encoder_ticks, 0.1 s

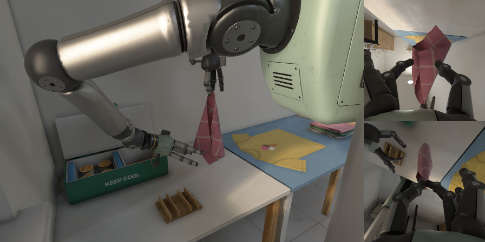R joints 130 -17 -123 84 -46 42 -125, 478 150 404, 0 2 -100, 78 -63 -1, 0, tips 0 -5 146, 23 78 145, 0 8 148, -23 78 145. L joints 42 79 -91 101 -4 37 -48, 425 265 185, 29 -86 -42, 95 32 0, 44, tips 0 32 145, 23 -102 129, 0 -30 146, -23 -101 131. Torso joints 887. Base. Camera -312 401 573, 93 -15 -34, -17 -98 -3
3522,1860,646,2999,1525,2523,625,0,0,-5,146,23,78,145,0,8,148,-23,78,145,2521,2944,1013,3197,2008,2473,1501,44,0,32,145,23,-102,129,0,-30,146,-23,-101,131,887,0,0,2048

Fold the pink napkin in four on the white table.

3514,1855,651,2990,1515,2524,533,0,0,13,136,23,78,145,0,-20,132,-23,78,145,2531,2934,1013,3180,1989,2489,1492,45,0,32,145,23,-102,130,0,-31,146,-23,-103,129,889,0,0,2048
